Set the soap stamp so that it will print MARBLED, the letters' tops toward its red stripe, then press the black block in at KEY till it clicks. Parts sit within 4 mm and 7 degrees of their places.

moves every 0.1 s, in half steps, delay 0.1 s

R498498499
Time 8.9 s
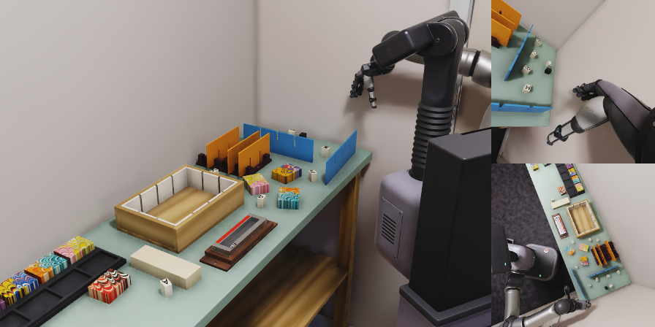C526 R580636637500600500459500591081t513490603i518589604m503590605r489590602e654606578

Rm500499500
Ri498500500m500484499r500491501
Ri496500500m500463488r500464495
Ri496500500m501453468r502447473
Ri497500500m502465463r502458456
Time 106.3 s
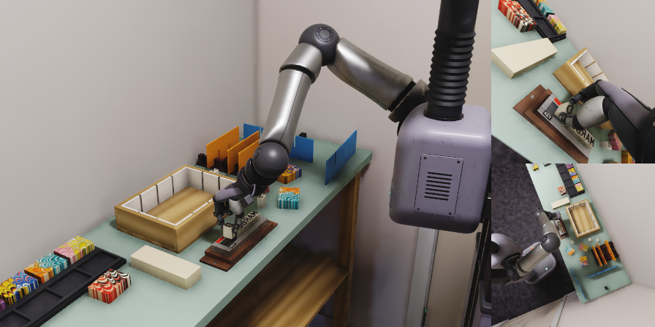C526 R488665519500600500416500555010t514522605i514552606m506537553r491536547e538577561

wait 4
R503500500
Re499506504
hold
hold
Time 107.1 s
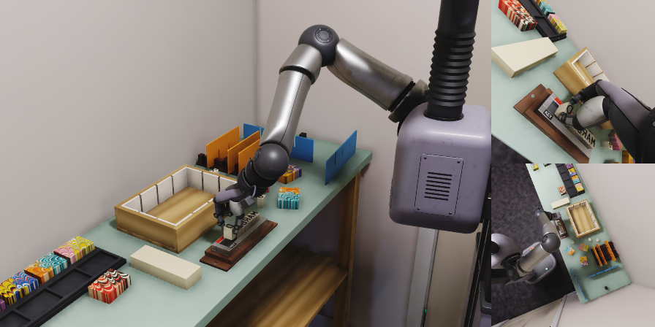C526 R488665519500600500416500554010t514522605i514552606m506537553r491536547e538578561

hold
R500502503503500500500
R501508506504500498500
R501512506
R500516503
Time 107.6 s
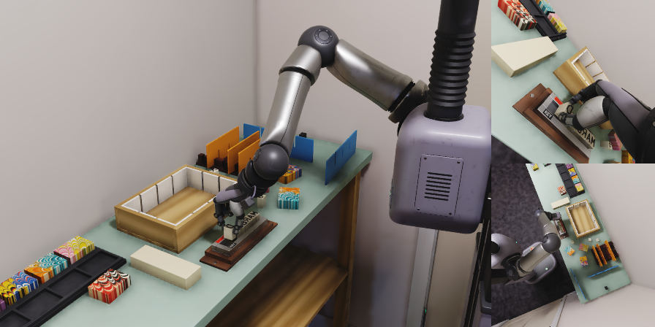C526 R488665519500600501416500554010t514522605i514552606m506537553r491536547e538578561

R502518501
R503518500
R503514502
R503510502
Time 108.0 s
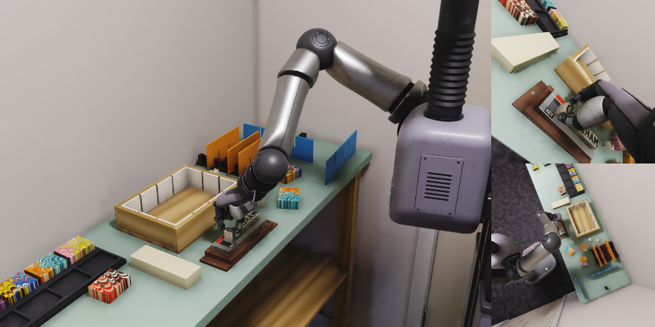C526 R489668520501600501416500554010t514522605i514552606m506537553r491536547e537580561

hold
hold
hold
hold
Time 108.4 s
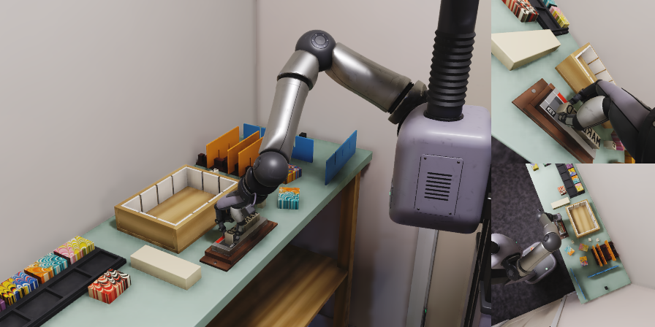C526 R489670520501600501416500554010t514522605i514552606m506537553r491536547e537580561

R501500498t501506499i500494499
Rt499500500i500499500
Rt500498500i500501500
Rt500497500i500502500
R501494498t500497500i500504500
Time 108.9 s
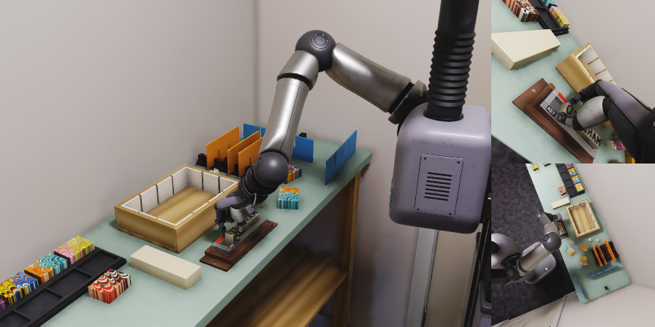C526 R489670520501600501416500554012t513521605i513553606m506537553r491536547e537581561

R501484498t500494500i500509500m500500502r500499502
R500460500t500497500m500500505r500499504
R503436507502502501500i500504500m500499506r500498505
R513420534502510501500t499501500m500499506r500499505
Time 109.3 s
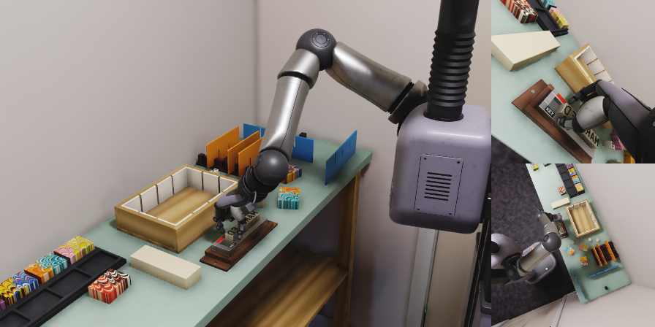C526 R489668520501600501416500554021t513516605i513561606m506537555r491535549e537579561

R527418568500520500500i499500499r500499504
R540436609500532500500m499500503r500500503
R551458639500540500500
R558478657500546500500e587492596
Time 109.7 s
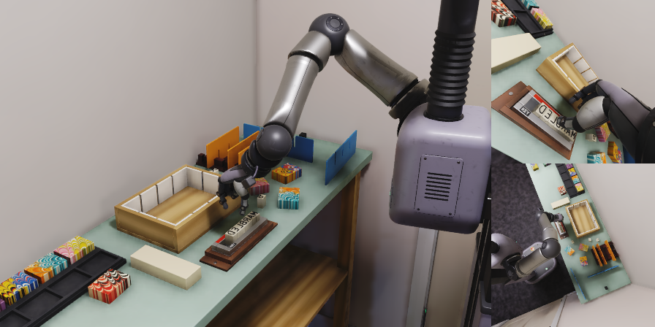C526 R492656529501600502421499561020t513517605i512562605m505536561r491534555e546572568

R561490663500548500500
R562498664500550500500
R561500666500550500500
R561500666501550498500
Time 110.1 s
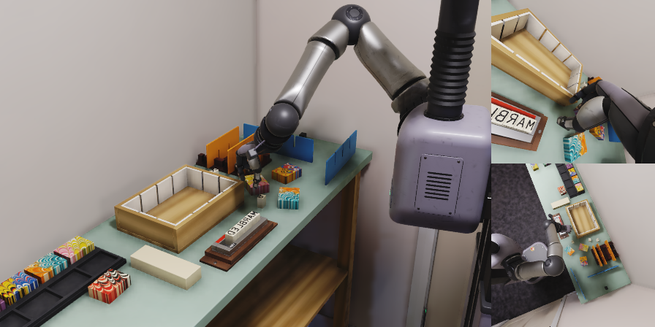C526 R501653554500600501439500579020t512517605i512562605m505536562r491534555e560571583

R561500666503548500500
R562500664503548500500e605540562
R561500666502548501500e604548557
R561500666500550500500e600554549
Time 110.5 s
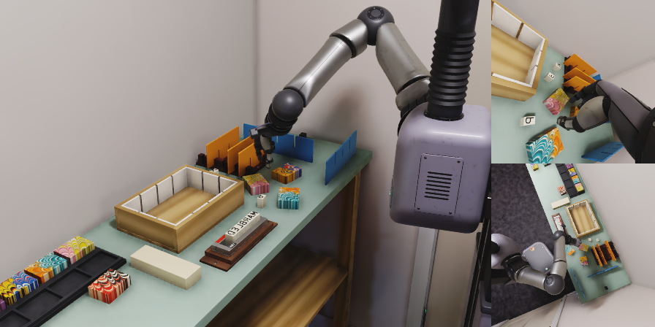C526 R510653581501600501462500592020t512517605i512562605m505536562r491534555e577575594

R561498666500550500500
R561500666501550498500
R560498665503548500500
R560498668503548500500
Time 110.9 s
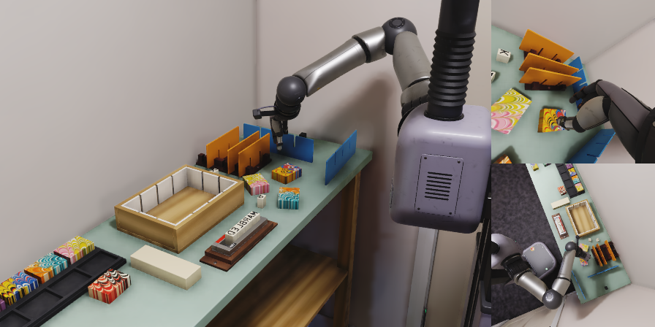C526 R520653607500600500488500599020t512517605i512562605m505536562r491534555e592584601

R560498668502550501500
R562498669502550501500
R562500669502550501500e507526507
R562504669503548500500e485518507
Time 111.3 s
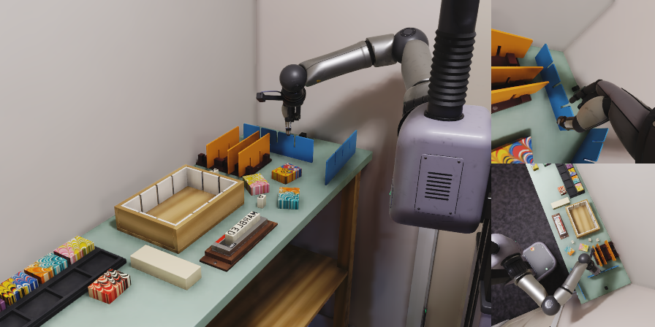C526 R529654633500600499514501599020t512517605i512562605m505536562r491534555e599590604

R560512665503548500500
R552528645503542500500
R542542618503534500500
R527550580503522500500
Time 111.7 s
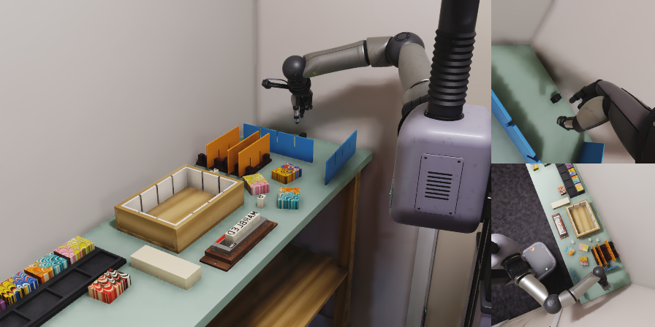C526 R539656658500600499539501592020t512517605i512562605m505536562r491534555e596593605

R514550546502514501500
R505544521
R500532507
hold
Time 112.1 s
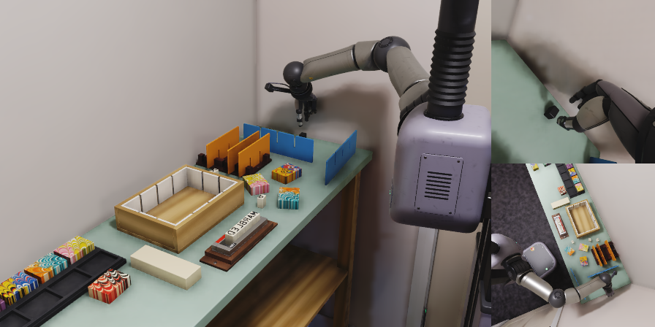C526 R542664669500600499548501587020t512517605i512562605m505536562r491534555e589596605

R500508500
hold
hold
hold
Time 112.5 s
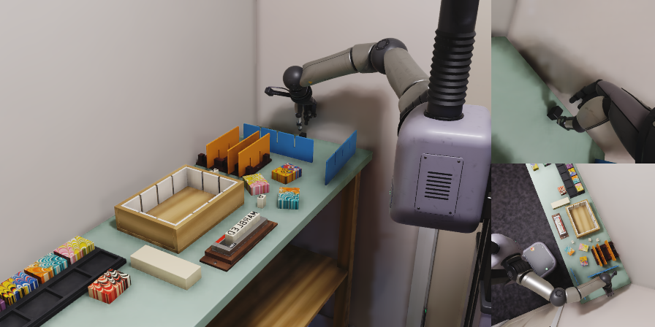C526 R542667669500600499549501587020t512517605i512562605m505536562r491534555e588596605

R500504497
R498510496
R498522496
R500528497
R500532497
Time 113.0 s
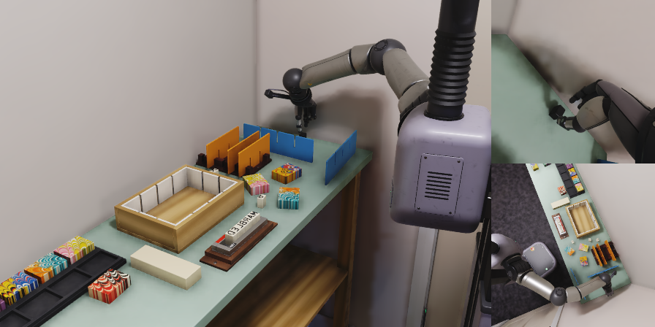C526 R542669669500600499549501587020t512517605i512562605m505536562r491534555e587597605

R500530497
R500522497
R500514497
hold
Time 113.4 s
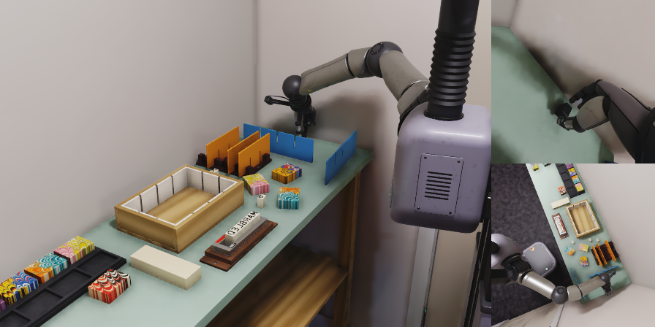C526 R542674669500600499549501587020t512517605i512562605m505536562r491534555e585598605

hold
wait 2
Rt500506500i500496500
hold
Rt500506500i500495500
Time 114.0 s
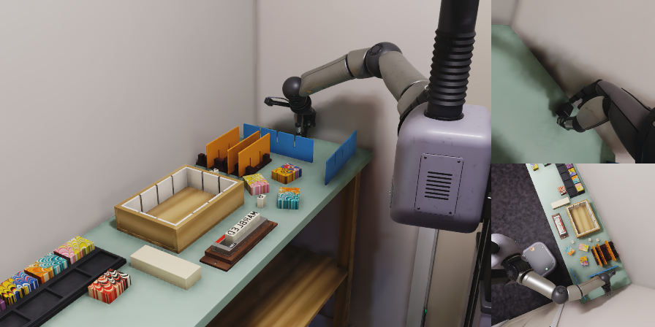C526 R542675669500600499549501587018t512518605i512561605m505536562r491534555e585599605

Rt500505500i500495500
Rt500505500
Rt500505500i500495500
Rt500503499i500497499
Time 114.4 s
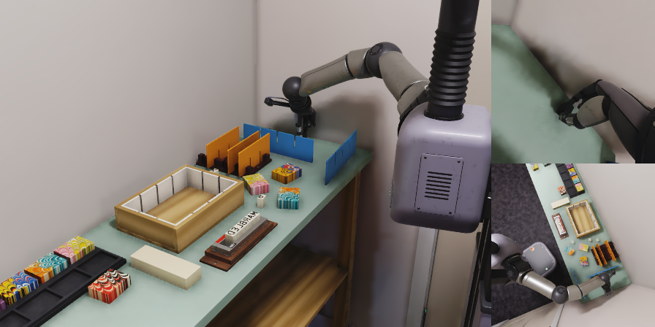C526 R542675669500600499549501587010t513524605i513557605m505536562r491534555e585599605

R501498498t500507498i501492498m500500498r500500498
Rt501511496i502489497m501500497
Ri502489497r500500497
Rt501512497i502488497m500500497
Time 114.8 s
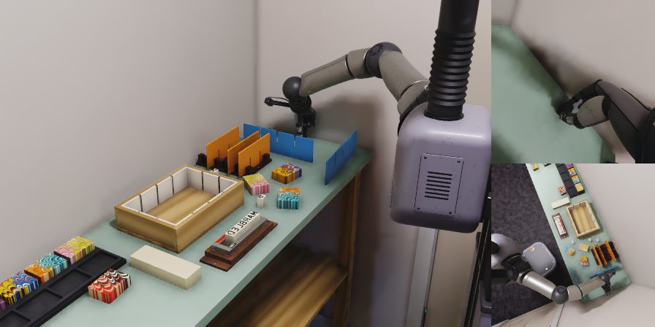C526 R542675669500600499549501587008t513526604i513556605m505536560r491534554e585599605

R500496497t501512497r500500498
R500480497m500500497r500500498
R499454494
R495420479501494498500m500500497r500500498
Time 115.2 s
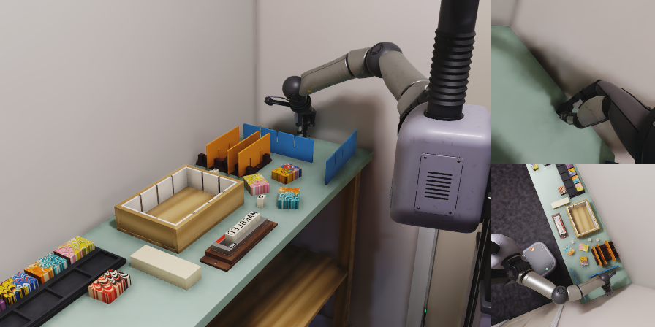C526 R542674669500600499549501587008t513526605i513556605m505536557r491534551e585599605

R485392452501486498500
R473384417500476500500m500500498r500501498
R460398383500468500500
R452424360500462500500
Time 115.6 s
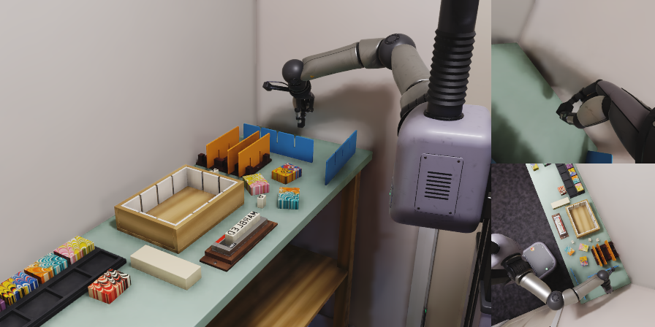C526 R539658662500600500542500591008t513526605i513556605m505536554r491534549e592594605

R445450346500458500500m500501499r500501499
R441470338500456500500
R442484334500454500500
R441492331500454500500e481474492
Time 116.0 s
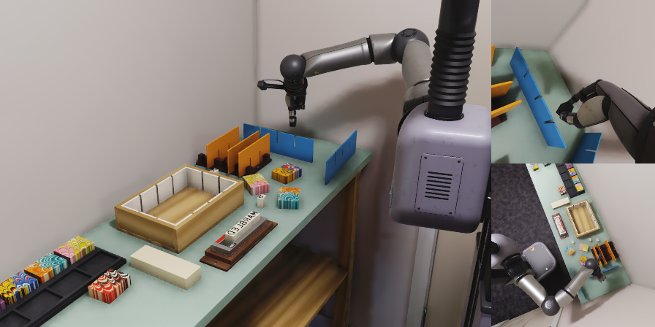C526 R531650638500600500520500598008t513526605i513556605m505537553r491536548e600590604

R441498331500452500500
R441500331498452499500
R441502331498452499500
R441502331498454499500
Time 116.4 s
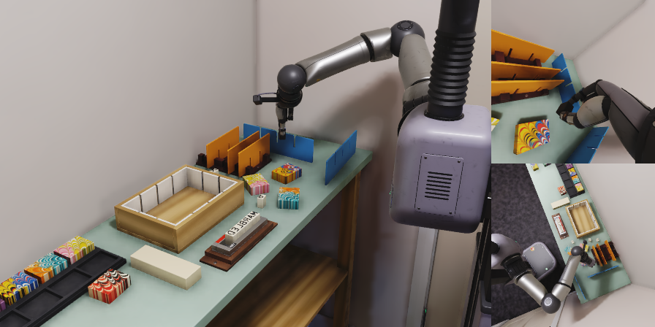C526 R521649613500600501495499600008t513526605i513556605m505537553r491536548e596585602

R439502330498454499500
R441502328497454500500
R441504328497452500500
R441504328497452500500e400466444
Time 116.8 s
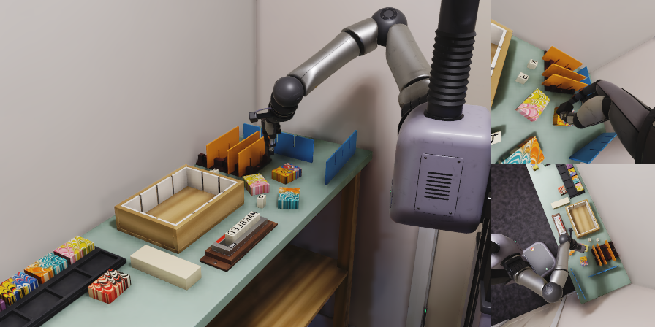C526 R512649587500600501471499596008t513526605i513556605m505537553r491536548e583576596

R441504328497452498500t502511496r500501499e396472436
R441502328497452498500e396478429
R439502327498452499500e399484421
R441502328497452500500e404490415
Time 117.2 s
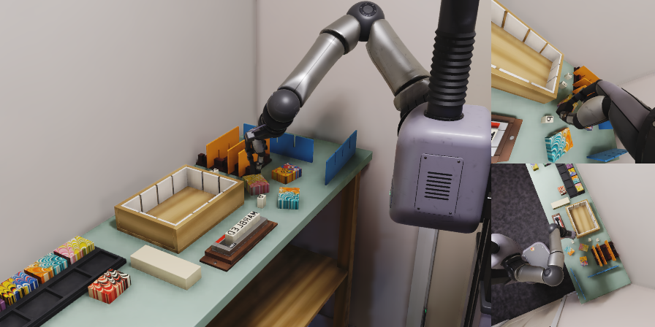C526 R502649561500600501447499585008t513526604i513555605m505537553r491537547e567571587

R441502328497454500500e409496411
R442506329497454500500
R443516332498454499500
R450532349498458499500
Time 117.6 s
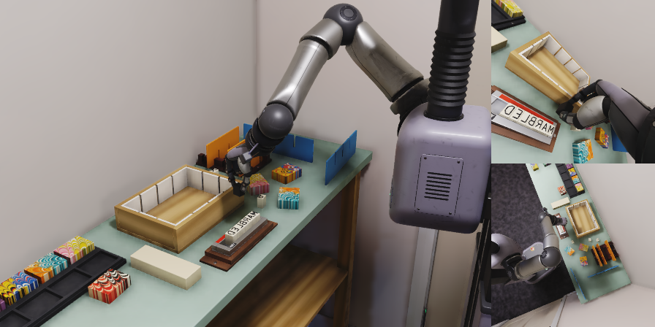C526 R493650535500600501428500569008t513526604i513555605m505537553r491537547e552569573

R460550381497466500500
R473562420499478502500
R487568456499488502500
R496560482
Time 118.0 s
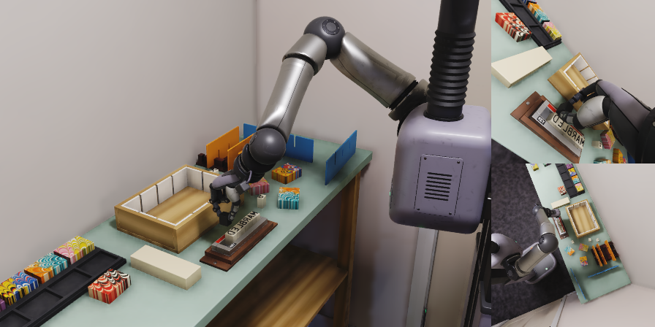C526 R487657517500600500417500556008t513526604i513555605m505537553r491537547e541573560

R499544494
R500526497
R500514500
hold
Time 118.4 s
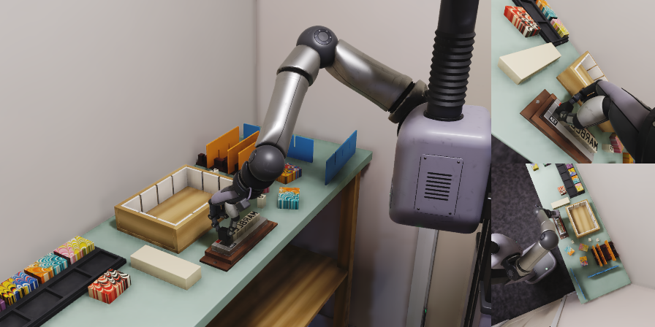C526 R486665515500600500416500554008t513526604i513555605m505537553r491537547e537578557

hold
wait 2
R506502499502500501500
R508506499506500502500
R508512499
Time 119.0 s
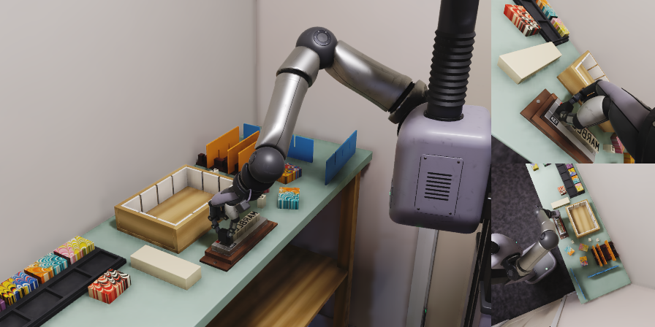C526 R486665515500600500416500554008t513526604i513555605m505537553r491537547e537578557

R504516498
R501518498
R501518498
R501514498
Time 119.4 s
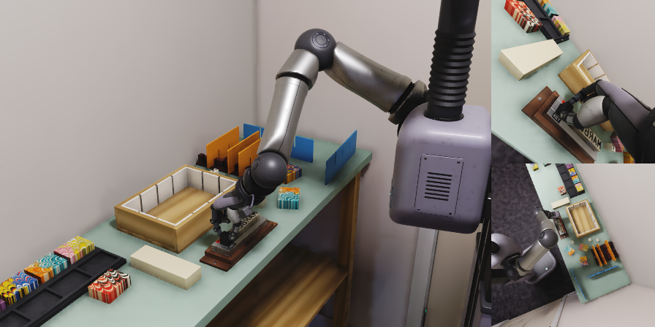C526 R487667515499600503416498554008t513526604i513555605m505537553r491537547e536579555

R501512498
hold
hold
hold
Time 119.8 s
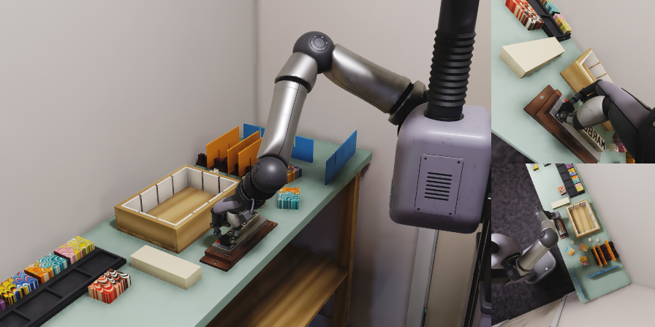C526 R487670515499600503416498554008t513526604i513555605m505537553r491537547e535580555

hold
Rt501505499i501494498
R501500498t499500500i500499500
Rt500499500i500502500
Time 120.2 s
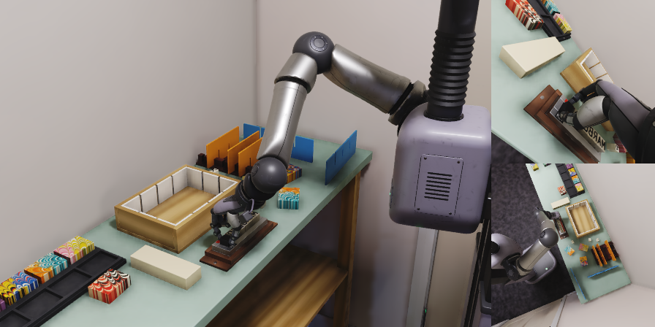C526 R487670515499600503416498554008t513526604i513556605m505537553r491537547e535580555

Rt500498500i500503500
R501494498t500497500i500504500
R503488500t500496500
R503480500499500502500t500496500m500499503r500499503
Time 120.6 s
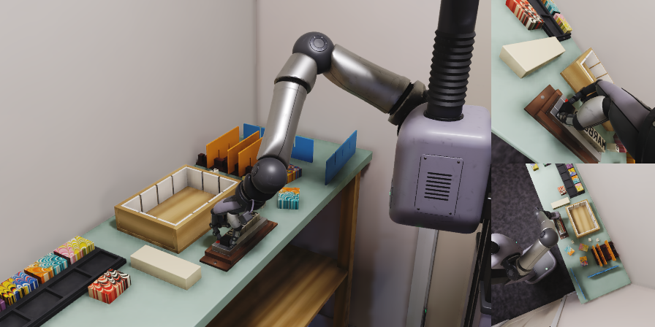C526 R487670515499600503416498554013t513523604i513559606m505537553r491537547e535580555

R506478499496500502500t500497500m500500505r500498505
R511482495492500504500t500498500m500500505r500498505
R517488493487500505500m500500505r500499505
R521494491483500507500t500499500m500500504r500499504
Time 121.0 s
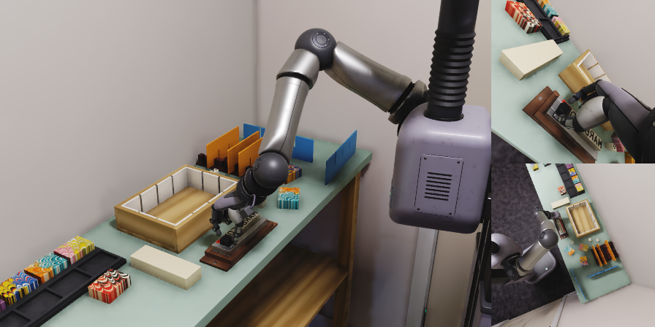C526 R488667515498600501416498554017t513519604i513561606m505537557r491535551e536578556

R523498489481500509500m500500503
R519498491485500507500m500500502
R512498494490500503500
hold
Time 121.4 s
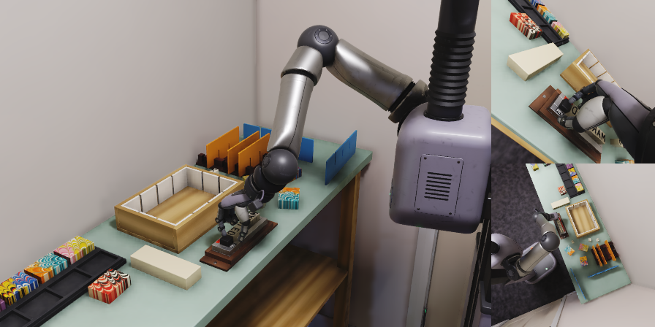C526 R491666514494599492416499554018t513519604i513561606m505537562r491534555e538578560

R501498498497500500500
R501498498
hold
hold
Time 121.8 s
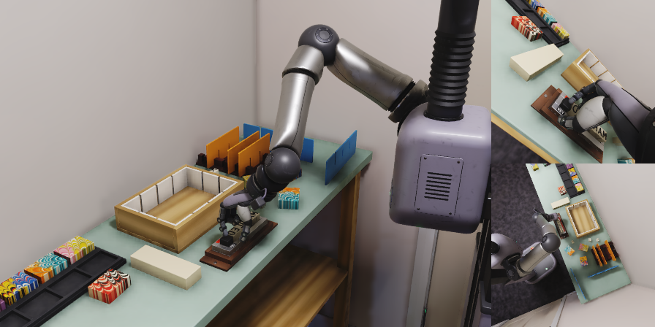C526 R491666513493599490416500555018t513519604i513561606m505537562r491534555e538578561

R501502498
R501506498
R502514497
R502522497
R501526498
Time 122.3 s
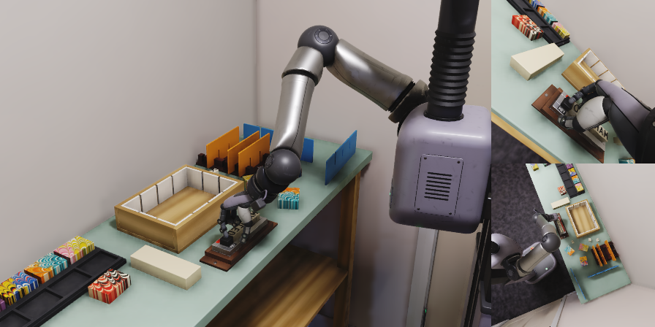C526 R491667513493599490416500554018t513519604i513561606m505537562r491534555e538578560

R501530498
R501532498
Ri499500500
hold
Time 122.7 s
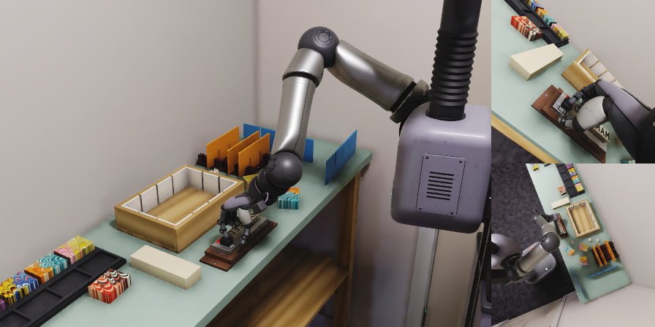C526 R491668513490599490416497555017t513519604i513560604m505537562r491534555e537579559

hold
R504516498
R504504498i500502502
R504494498
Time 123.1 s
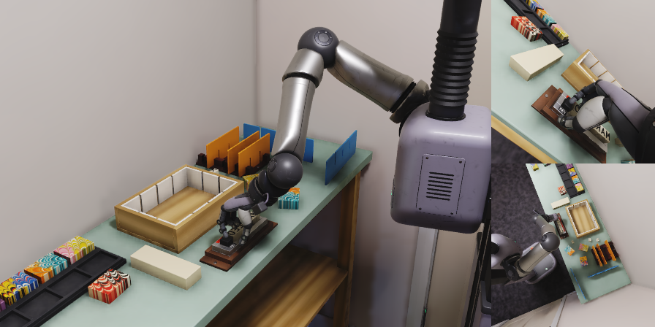C526 R491668513490599491416497554017t513519604i512560604m506537562r491534555e537579559

R503486500i500501502
R500486500501500496500
R496488502502500497500
R489492505506500495500i500499499
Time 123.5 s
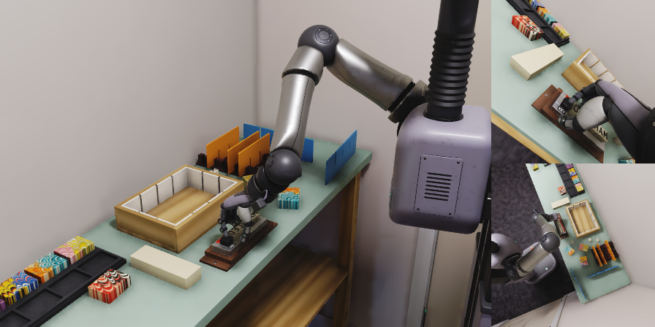C526 R491666513493599490416500554018t513518604i512562606m506537562r491534555e538578560

R483496507510500493500
R476498510511498491500
R477502511514498490500
R483512507
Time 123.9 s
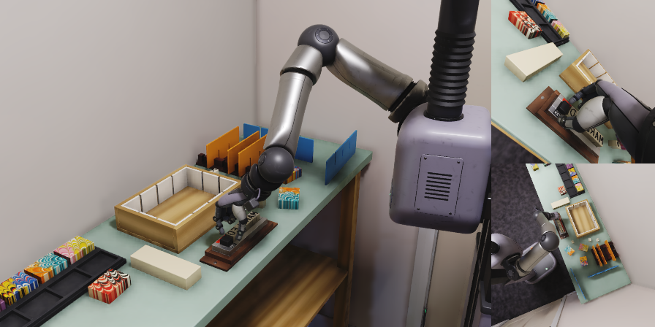C526 R489666515497600495416500554018t513518604i513561605m506537562r491534555e538577559

R489520505508500496500
R495522504
R499518502
R500510500
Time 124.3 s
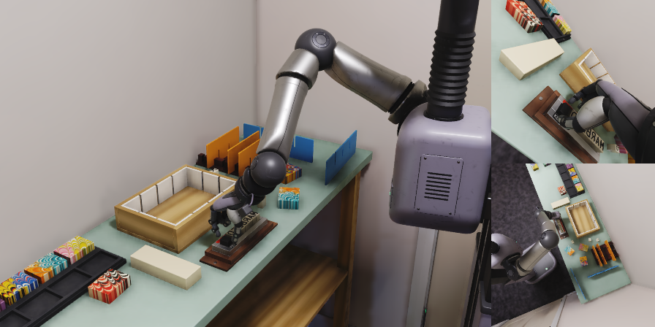C526 R487669516500600499416500554018t513518604i513561605m506537562r491534555e536579557

hold
hold
hold
Rt500504500i500495500
hold
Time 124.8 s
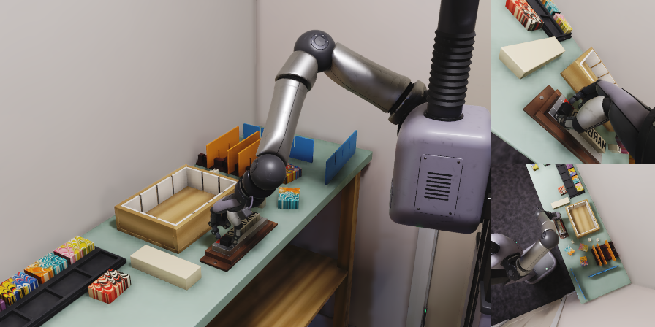C526 R487670516500600499416500554018t513519604i513561605m506537562r491534555e536580556

Rt500504500i500495500
Rt500504500i500494500
Rt500504500
Rt500499500i500498500
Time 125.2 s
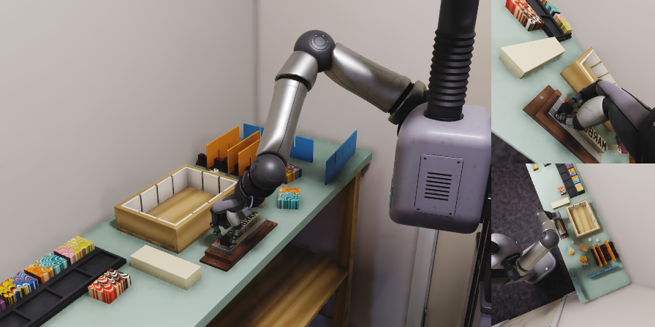C526 R487669516500600499416500554011t513523604i512555606m506537562r491534555e536580556

Rt500506498i501492497m500500499
Rt501512496i502486495m500500497r500500498
Rt502517495i503483494
Ri503485495m500500497r500500497
R501496498i503484494m500500497
R501494498r500500498
R501492498t501516495m500500497r500500498
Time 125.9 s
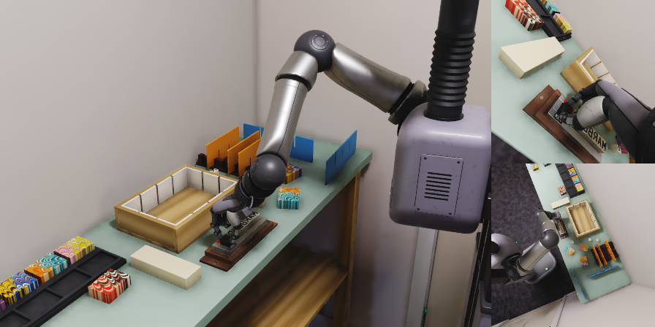C526 R487670516500600499416500554009t513524604i514553605m506537558r491534552e536580556

hold
R501492498m500500498r500500498
Rm500500498r500501498
hold
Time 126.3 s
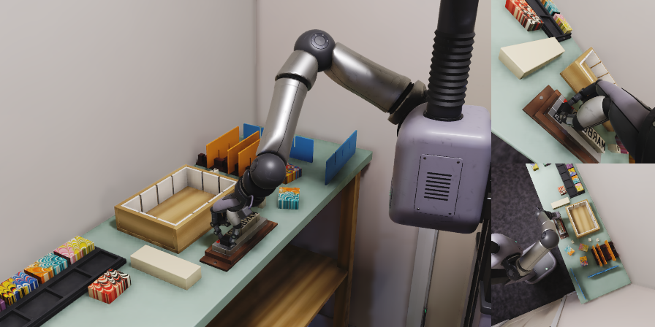C526 R487669516500600499416500554009t513524604i514553605m506537555r491534550e536579556

hold
Rm500501499r500501499
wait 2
R501500498t501509498i501492498
R501502498t500501500i500499500m500499500
R501504498t500498500i500501500
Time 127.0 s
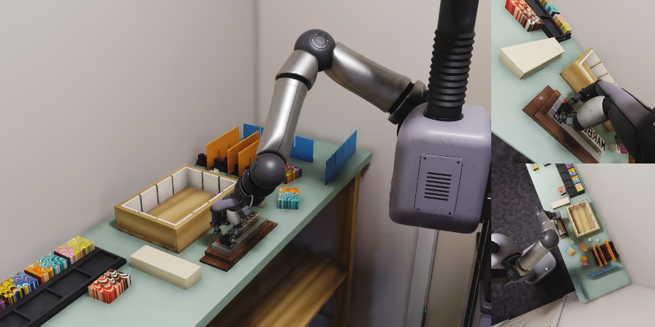C526 R487669516500600499416500554010t513524604i513553605m506538553r491535548e536579556

Rt500497500i500502500
R501496498t500497500i500503500
R501488498t500493500i500509500m500500503r500499502
R501464498t500489500i500513500m500500505r500499504e512486514
